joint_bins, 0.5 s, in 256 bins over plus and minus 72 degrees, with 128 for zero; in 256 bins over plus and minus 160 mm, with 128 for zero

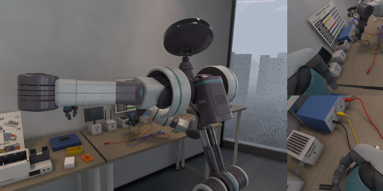R joints 54 19 -40 107 15 -92 138, 757 -8 877, 46 62 -63, 28 -78 -56, 0, tips 25 45 134, 30 65 136, 9 56 79. L joints 43 96 -25 107 128 -48 -53, 599 486 1086, 15 -10 -98, -60 78 -17, 9, tips 21 -37 153, 23 -79 155, 9 -54 93. Torso joints 481. Base. Camera -573 737 1425, 81 -55 -18, -56 -83 0

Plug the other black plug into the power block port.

128 120 139 114 125 120 151 0 128 128 128 128 128 128 128 128 128 128 128 128 128 128 128 128 20 128 128 128 128 128 128 128 128 128 128 128 128 128
